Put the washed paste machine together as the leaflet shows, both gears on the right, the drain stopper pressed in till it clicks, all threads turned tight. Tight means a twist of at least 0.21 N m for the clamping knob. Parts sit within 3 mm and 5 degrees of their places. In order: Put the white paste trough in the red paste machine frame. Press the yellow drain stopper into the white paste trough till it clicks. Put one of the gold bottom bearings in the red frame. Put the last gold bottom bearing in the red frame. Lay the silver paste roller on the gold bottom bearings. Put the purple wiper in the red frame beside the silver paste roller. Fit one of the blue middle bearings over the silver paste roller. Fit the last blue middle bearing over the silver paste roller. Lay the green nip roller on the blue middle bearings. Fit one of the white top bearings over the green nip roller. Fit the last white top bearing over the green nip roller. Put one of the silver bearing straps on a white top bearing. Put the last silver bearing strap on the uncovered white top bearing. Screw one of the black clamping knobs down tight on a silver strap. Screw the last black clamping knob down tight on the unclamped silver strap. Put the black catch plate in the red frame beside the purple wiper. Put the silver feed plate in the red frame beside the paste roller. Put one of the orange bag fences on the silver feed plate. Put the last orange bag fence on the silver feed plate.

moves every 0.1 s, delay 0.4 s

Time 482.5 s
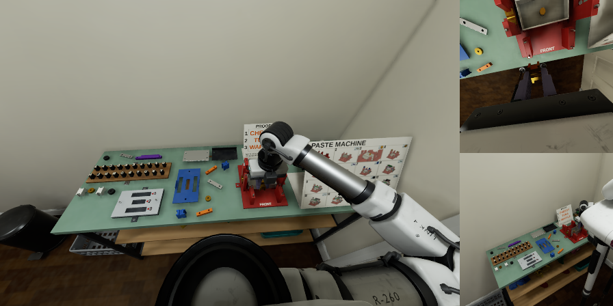C547 R530621322500600500600500508021e589574254

B504498500
B515494499
B530487499
B543482498
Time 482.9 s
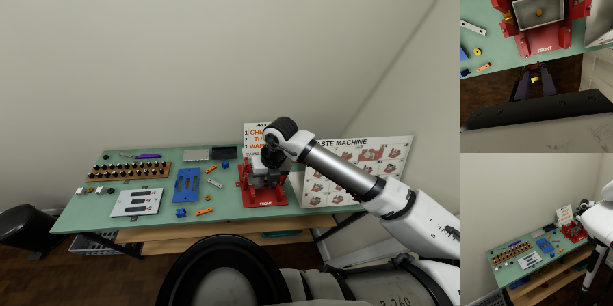C547 R532619322501600500600500508021e589570253

B550478498
B550479498
B543481499
B531487499
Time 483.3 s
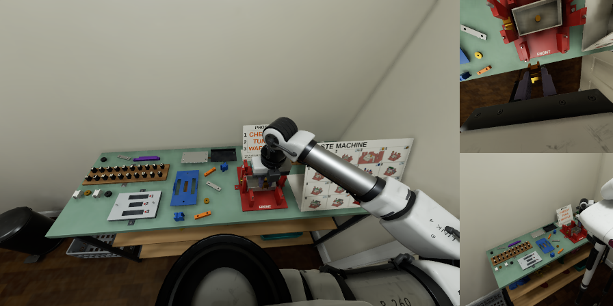C546 R532619322501600500600499508021e589570254

B515493499
hold
hold
hold
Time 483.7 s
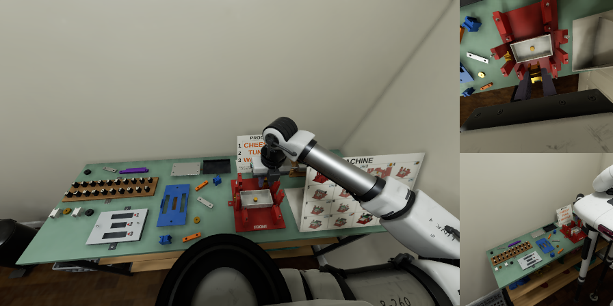C547 R531619321500600499600500508021e589570253

hold
hold
hold
R509504499
